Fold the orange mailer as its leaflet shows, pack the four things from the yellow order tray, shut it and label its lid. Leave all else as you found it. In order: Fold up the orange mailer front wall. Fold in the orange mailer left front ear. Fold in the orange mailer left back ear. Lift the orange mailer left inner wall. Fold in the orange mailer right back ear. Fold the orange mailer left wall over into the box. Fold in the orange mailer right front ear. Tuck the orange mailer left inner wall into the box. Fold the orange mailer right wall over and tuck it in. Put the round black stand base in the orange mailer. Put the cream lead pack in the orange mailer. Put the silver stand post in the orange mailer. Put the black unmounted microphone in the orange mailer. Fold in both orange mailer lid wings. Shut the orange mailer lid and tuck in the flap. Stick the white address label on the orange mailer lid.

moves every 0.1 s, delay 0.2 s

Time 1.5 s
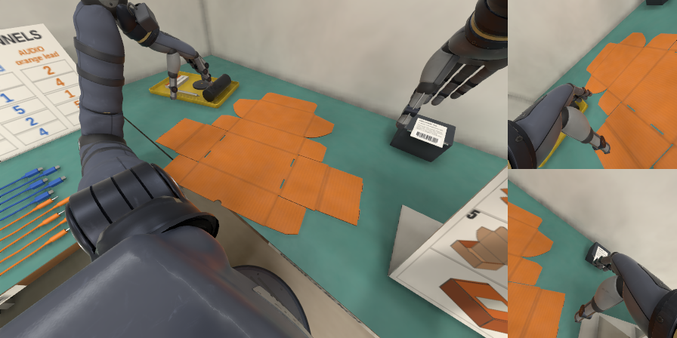C551 R571540319500600500569500572096t515488623i521606624m504606625r487607622l472604602e603516241 L456555369501600500431501428096t515512623i521394624m504394625r487393622l472396602e404573327 E544551

hold
R500499500 L500498500
R500495500e500495500 L500495500e500495500
R500490500e500490500 L500490500e500490500
R500485499e500485500 L500486499e500486499
R500481499e500481500 L500481499e500482500
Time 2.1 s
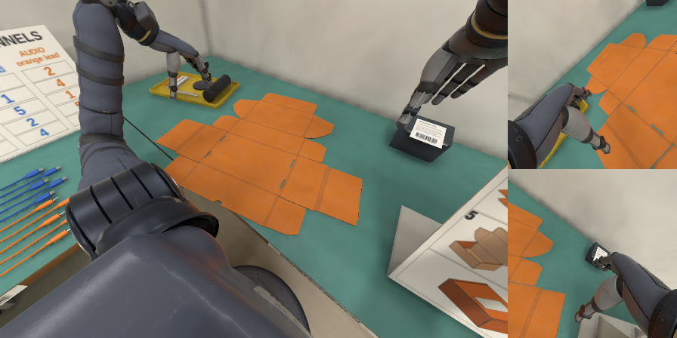C551 R571540319500600500569500572096t515488623i521606624m504606625r487607622l472604602e603516241 L456554369501600500431501428096t515512623i521394624m504394625r487393622l472396602e404572328 E544551

R500477500e500478500 L500477500e500478501
R500474500e499477500 L500474500e500474502
R500475500e499477500 L500475500e500475501
R500478500e500479500 L500478499e500478500
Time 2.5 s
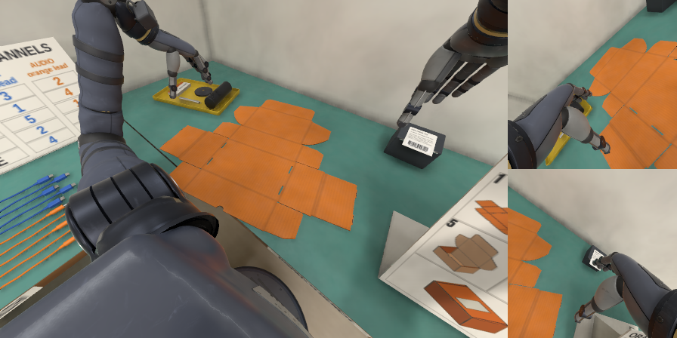C551 R571538319500600500569500572096t515488623i521606624m504606625r487607622l472604602e602515241 L456553369501600500431501428096t515512623i521394624m504394625r487393622l472396602e404571328 E544551

R500480500e500480500 L500480499e500480500
R500480499e500480500 L500480500e500480500
R500479499e500479500 L500478500e500479500
R500479500e500479500 L500478500e500478500
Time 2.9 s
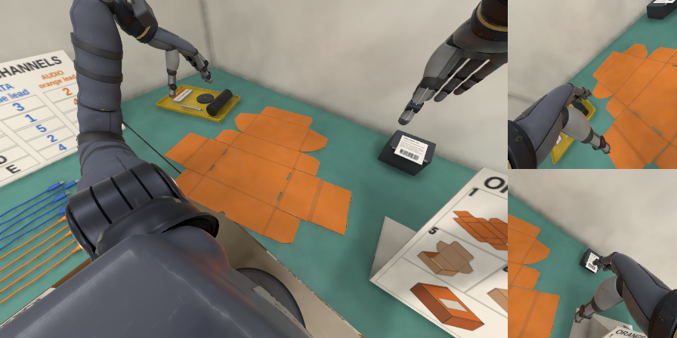C551 R571538319500600500569500572096t515488623i521606624m504606625r487607622l472604602e602515241 L456553369501600500431501428096t515512623i521394624m504394625r487393622l472396602e404571328 E544551

R501480500e500480500 L500480500e500480500
R500481500e500481500 L500481500e500482500
R500482500e500481500 L500482500e500482500
R500482500e501481500 L501482500e500482500
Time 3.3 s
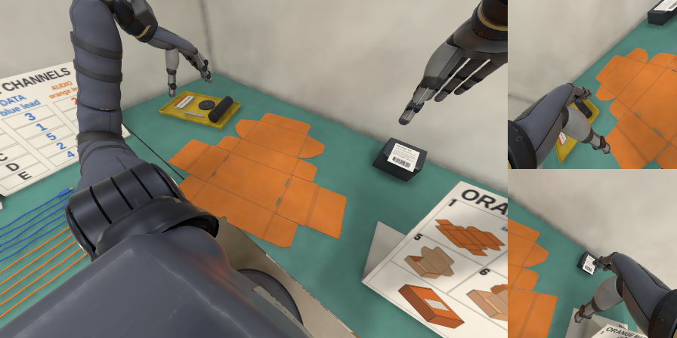C551 R571538319500600500569500572096t515488623i521606624m504606625r487607622l472604602e602515241 L456553369501600500431501428096t515512623i521394624m504394625r487393622l472396602e404571328 E544551

R500479499e500479500 L501479499e500479500
R500479499e500480500 L500479499e500480500
R500480500e500481500 L500480499e500481500
R500481500e500481500 L500481500e500481500
